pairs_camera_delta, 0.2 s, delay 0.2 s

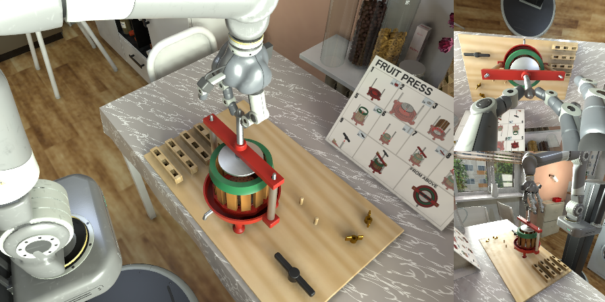R 28 -82 774, -2 58 82, -61 -65 45, 18, tips 0 -21 176, 30 95 176, 0 20 179, -30 99 175. Camera 899, -5 -65 -76

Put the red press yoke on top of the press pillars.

position x=+12 y=-25 z=-31 rotation rx=-0.2 ry=+0.5 rz=+0.8 grip=+20 thumb thumb_x=+0 thumb_y=-9 thumb_z=+0 index index_x=+0 index_y=+28 index_z=-17 middle middle_x=+0 middle_y=+9 middle_z=-1 ring ring_x=+0 ring_y=+24 ring_z=-16
